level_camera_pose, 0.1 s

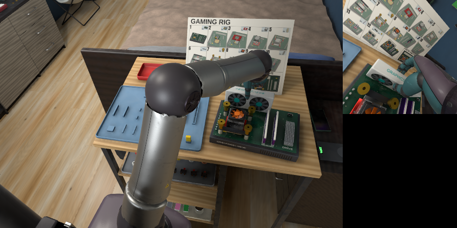R 228 643 681, 1 100 -1, 35 1 94, 27, tips 14 27 124, 23 69 125, 6 69 125, -10 43 55, -22 42 51. Base. Camera 774, -6 73 68, 100 8 0
R557661420501600499535501594027t500500500i500500500m500500500r500500500l500500500 B500500500

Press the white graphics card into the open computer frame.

R557663420501600499535501594013t505544478i498476491m499478490r500499500
